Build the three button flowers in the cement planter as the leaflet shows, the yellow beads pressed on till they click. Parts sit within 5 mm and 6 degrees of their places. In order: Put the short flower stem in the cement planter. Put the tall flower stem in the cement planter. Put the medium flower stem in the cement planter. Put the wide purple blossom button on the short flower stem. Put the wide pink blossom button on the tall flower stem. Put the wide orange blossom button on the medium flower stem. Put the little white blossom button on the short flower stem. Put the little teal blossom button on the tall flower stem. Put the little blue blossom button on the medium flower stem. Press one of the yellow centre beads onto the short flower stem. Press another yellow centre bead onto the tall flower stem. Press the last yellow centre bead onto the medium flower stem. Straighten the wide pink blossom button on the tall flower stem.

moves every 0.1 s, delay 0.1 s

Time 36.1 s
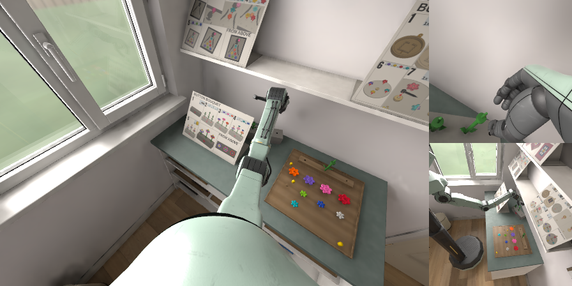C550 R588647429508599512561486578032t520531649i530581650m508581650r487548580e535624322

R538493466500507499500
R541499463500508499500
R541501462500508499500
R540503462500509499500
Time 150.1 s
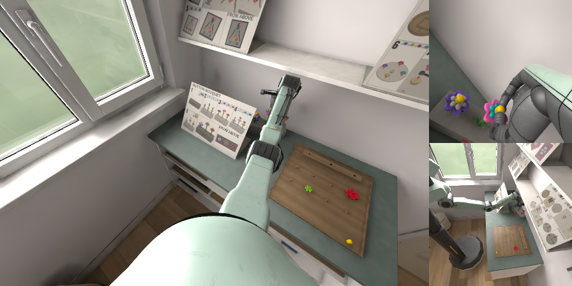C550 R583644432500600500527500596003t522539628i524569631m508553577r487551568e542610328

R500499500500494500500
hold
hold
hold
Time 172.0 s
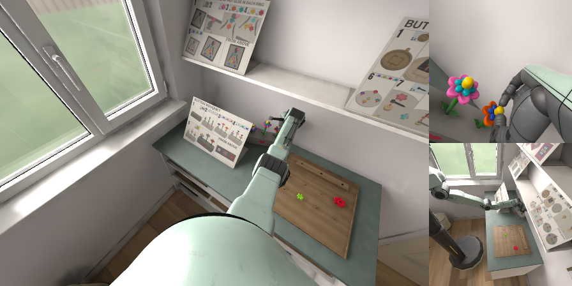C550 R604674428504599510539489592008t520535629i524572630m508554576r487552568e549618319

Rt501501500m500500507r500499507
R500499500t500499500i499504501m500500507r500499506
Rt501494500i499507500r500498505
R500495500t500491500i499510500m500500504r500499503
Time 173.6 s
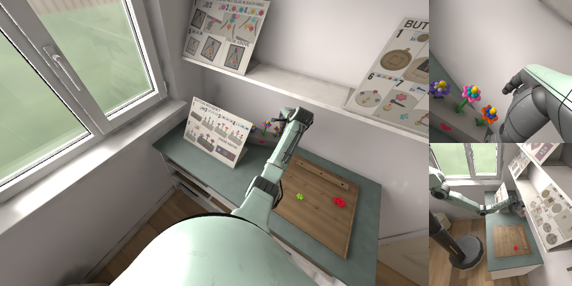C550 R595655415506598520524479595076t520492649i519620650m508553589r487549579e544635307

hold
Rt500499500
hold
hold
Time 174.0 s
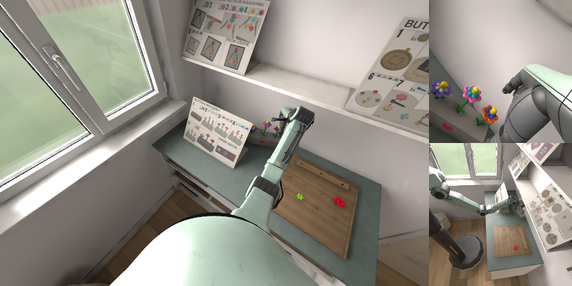C550 R595654415505598520524480595081t519487647i519621650m508553589r487549579e544635307

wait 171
R499501501t500508501i500498500
R498501503t500511501i500494500
R496502506t500513501i500492500
R494504508500501500500t500511500i500493499
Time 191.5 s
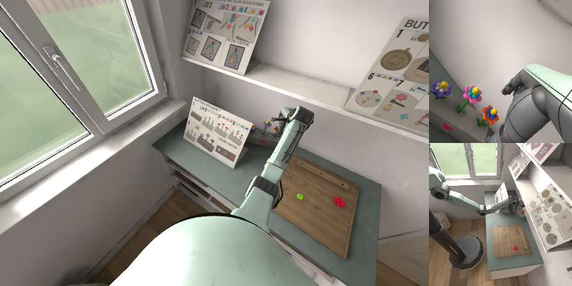C550 R594655415505598520524480595071t520494649i519617651m508553589r487549579e544635307

R493506510500502500500t500511500i500493499
R492506512500502500500t500510499i500491500
R491507514499502500500t500510494i500490495
R491508515499503500500t501511487i500489490
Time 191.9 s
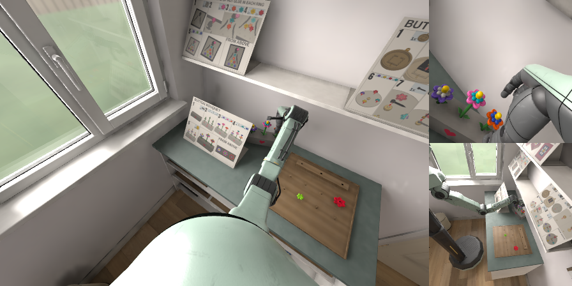C550 R591657419505598519526480594052t520508649i520606650m508553589r487549579e542634309

R491508516499503500500t502510483i502491485
R491507516499503500500t501504489i501496491
R492506516500503500500t501503493i501497492
R493506515500502500500i501497495
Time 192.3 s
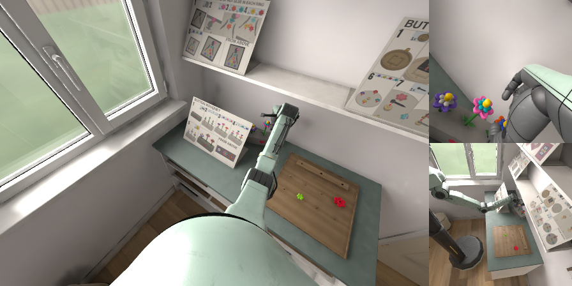C550 R588661426505598517530482594032t522521632i521593636m508553589r487549579e540631314

R494505512500502500500
R496503509t501501499
R497504506
R498502504t500500499
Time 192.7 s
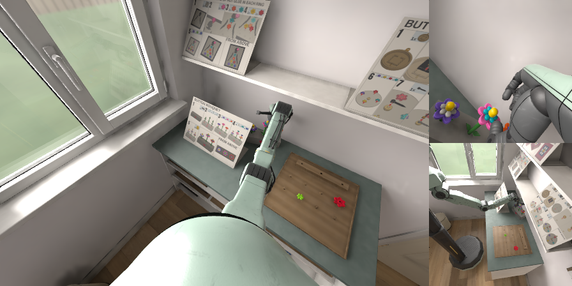C550 R585663432505598516533483593029t522523629i522590631m508553589r487549579e538628317

hold
hold
R500500500
hold
R500501500499500500500
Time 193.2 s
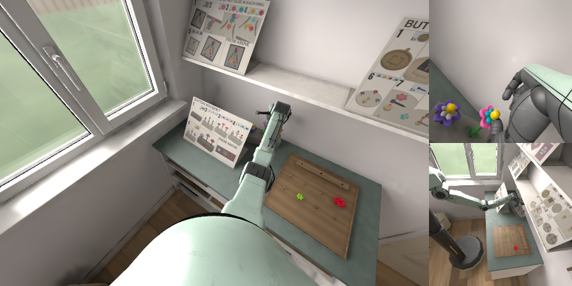C550 R585664433506598517533482593029t522523628i522590631m508553589r487549579e538628318

R500504500498500500500
R500509500497501501500
R500512500496501501500
R500512501495500501500
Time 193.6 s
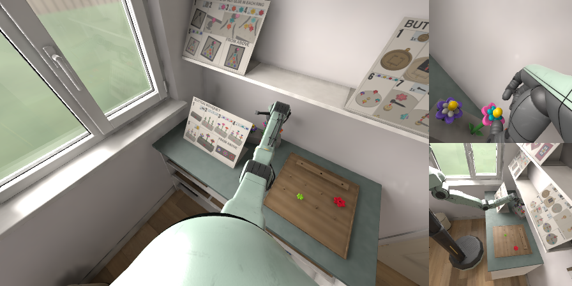C550 R585666433505599513534486593029t522523628i522590631m508553589r487549579e538626319

R500511501495500502500
R500509500496500502500
R500507499497500501500
R500504500497500501500
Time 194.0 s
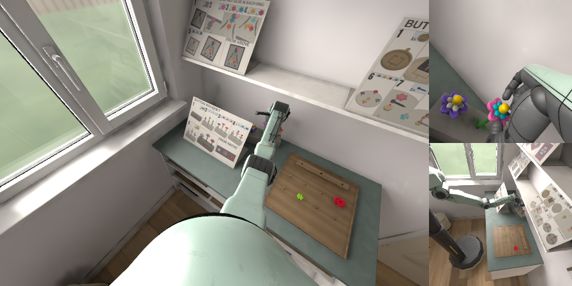C550 R584671433502600506534493594029t522523628i522589631m508553589r487549579e539622322

R500502501
R500502500
hold
hold
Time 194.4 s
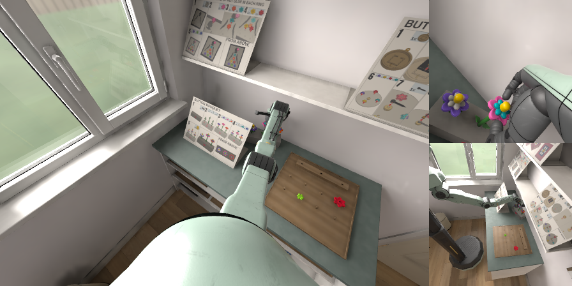C550 R584672433501600504534496594029t522523628i522590631m508553589r487549579e540620323

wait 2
Rt500503501i500497500
Rt500504501i500496500
Rt500504500i500495500
Rt500504500i501495500
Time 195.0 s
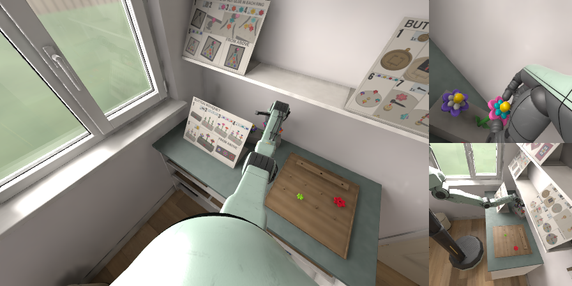C550 R584672433502600504534496594025t522526629i522587631m508553589r487549579e540620323

Rt500500499i500499499
Rt500502499i501497498m500500497r500500498
R499500500499500499500m500499496r500500496
R498500501499500498500t500504499i500496499
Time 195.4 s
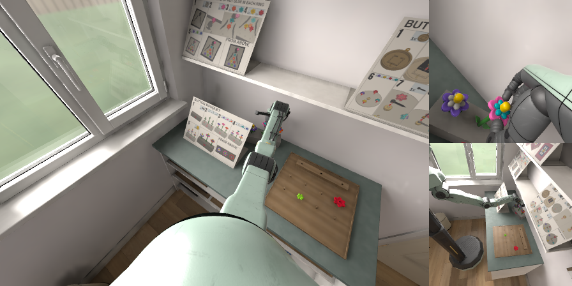C550 R584672433502600504534496594024t522526629i523585630m508553588r487549578e540620323

R498499501499500498500i500496499m500500496r500500496
R498499501499500498500m500500496r500500497
R498500501500502498500m500500496r500500497
R498500500500505499500m500500496r500501497
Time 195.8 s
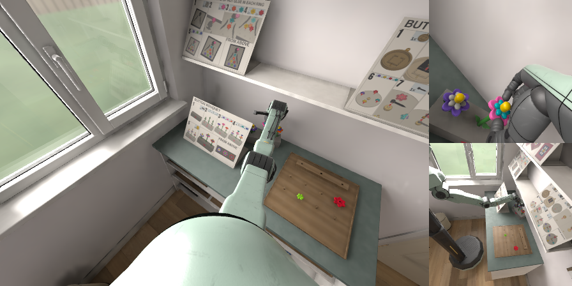C550 R584672433505600503535496594023t522527628i522585630m508552583r487549573e539620324

R499500500500508500500
R499500500501510500500
R499500499500510499500m500501498r500501498
R500500499500509499500
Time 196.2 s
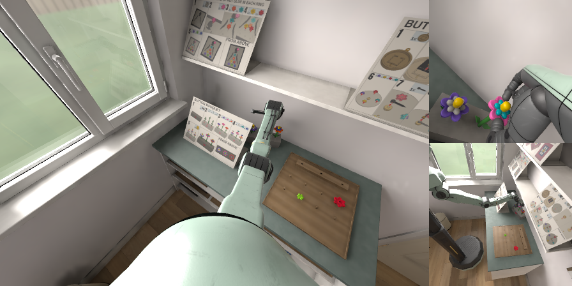C550 R583672433505600503546495589022t522527628i522585630m508553579r487550571e537621324

R500499500500506500500m500501499
R499500500500503500500
Rt500501500i500497500m500500502r500500501
R500500500m500499503r500500502
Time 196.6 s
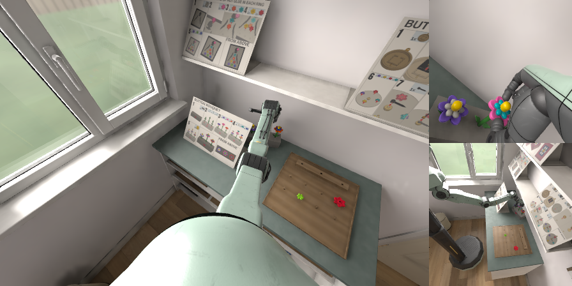C550 R583672433506600502553495585023t522527628i522585630m508554578r487550569e535622324

Ri500497499r500499503
R500500500m500500502
R499500500500500499500
R498500500499500499500
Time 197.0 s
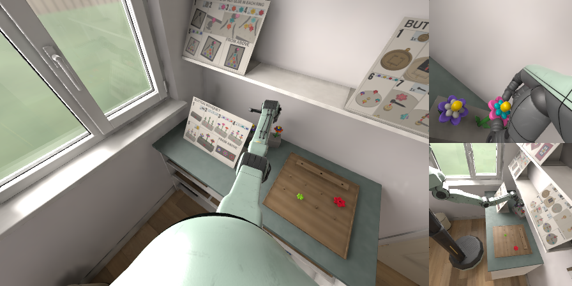C550 R583672433506600502553495585023t522527629i522585631m508553581r487550572e535622324

R498500500499500499500
R499500501500503499500
R499500501501506499500
R499500500500508499500
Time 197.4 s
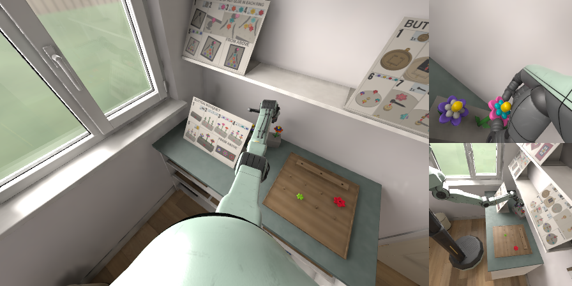C550 R583672433508600502556494583023t522527629i522585631m508553582r487550572e534622325

R499500500500508500500
R499500500500506500500t501502499
hold
Rt501503499i501496499m500500499r500501499
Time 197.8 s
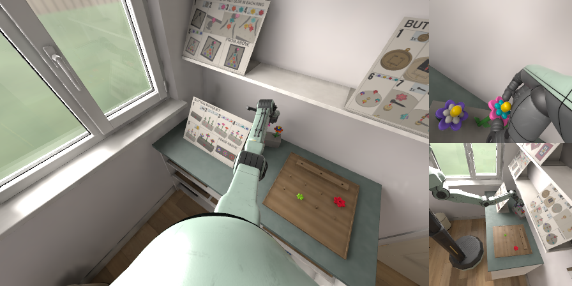C550 R583672433508600501564494577023t522527629i522585631m508553582r487550572e532621326

Rt501502500m500500498
Rt500501500i500497499m500500499
R500500500501500501500m500500501r500500501
R502500499501500502500r500499501
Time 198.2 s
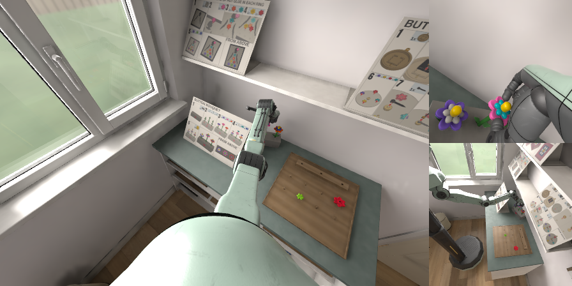C550 R583672433508600501564494577023t522527629i522585631m508553580r487550571e532621326

R503500498501500503500t501501500
R504500498501500503500
R503500499501498503500
R502500500500495501500
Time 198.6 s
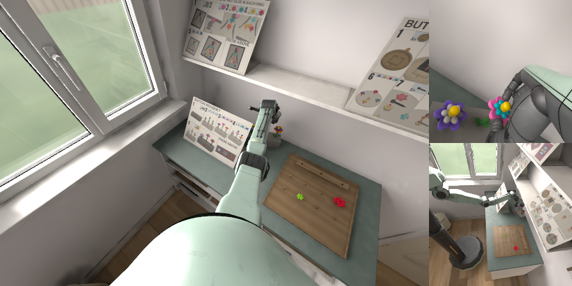C550 R584672432504600503564495577023t523527629i522585630m508553581r487550573e534621325

R501500500500491500500
R500500500500488500500
R501500500500487501500
R501500500500486501500
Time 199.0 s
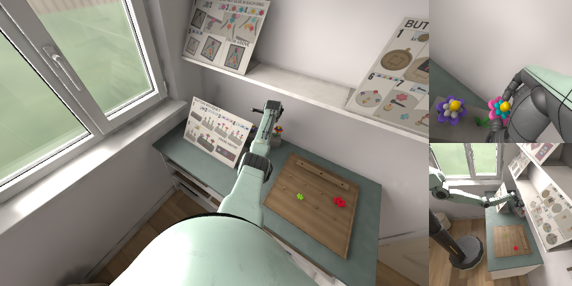C550 R584672433503600503551496586023t523527629i522585630m508553581r487550572e536621324

R501500500501487500500
R500500500501488500500t500503499
R500500500500490500500i501496499m500500499r500501499
R501500500500493500500i500497499m500500498
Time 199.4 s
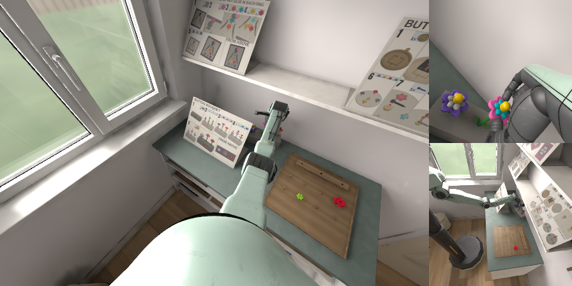C550 R584672433502600504534495594023t523527629i522585630m508553581r487550572e539620323

R500500500500496501500t499502499
Rm500499500
Rm500500502r500499501
Rt500501500m500500502
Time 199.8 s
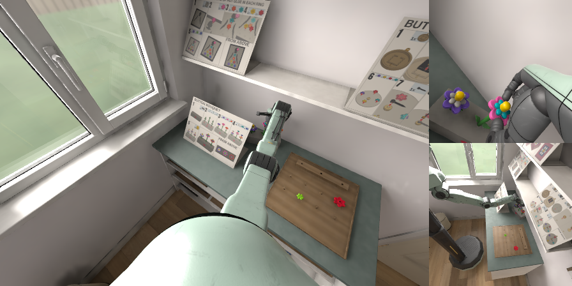C550 R584672433501600504529496596023t522527629i522585630m508553581r487550572e541619323

hold
R499500501500500499500
R498500502499500497500
R496500502499500497500
R496500501499500497500
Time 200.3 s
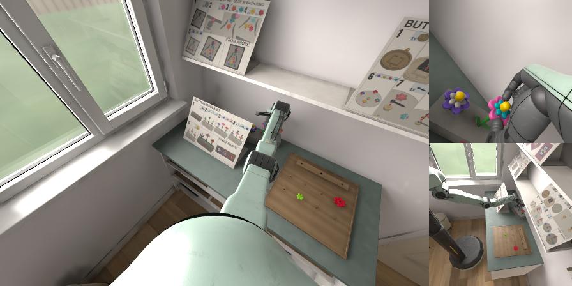C550 R584672433503600504529496596023t523527629i522585630m508553582r487550573e540619324

R497500500499503497500
R499500500500508498500
R499500500500511499500
R499500500500512499500
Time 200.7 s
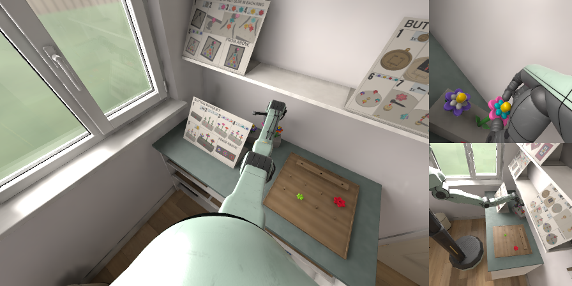C550 R583672433507600502534495594023t522527629i522585630m508553582r487550573e538620324

R499500500500510500500
R499500500500505500500
R501500499500501500500
R502500499501500502500
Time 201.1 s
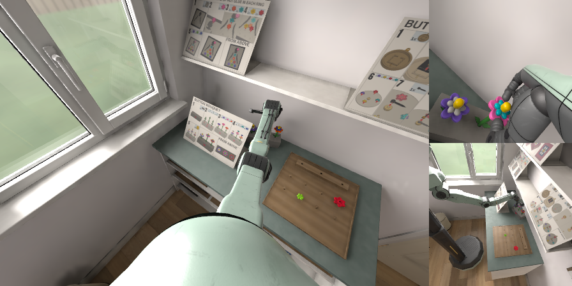C550 R583672433507600502547495588023t522527629i522585630m508553582r487550573e535621324

R503500499501500503500
R504500498501500503500
R503500498501500503500
R502500499
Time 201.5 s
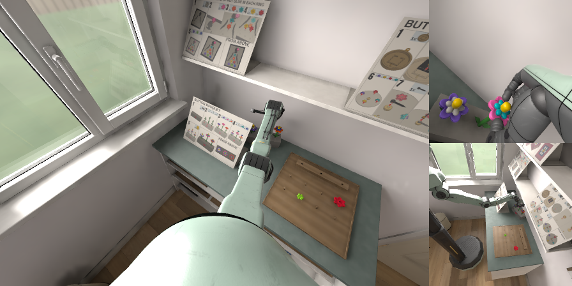C550 R584672433504600503547496588023t522527629i522585630m508553582r487550573e537621324

hold
hold
hold
R500499500
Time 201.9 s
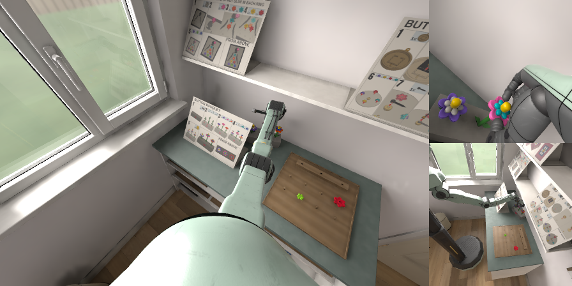C550 R584672433502600504547496588023t522527629i522585630m508553582r487550573e538621323

hold
R500498500
R500498500500499500500
R500499500500496500500
R500500500500493500500
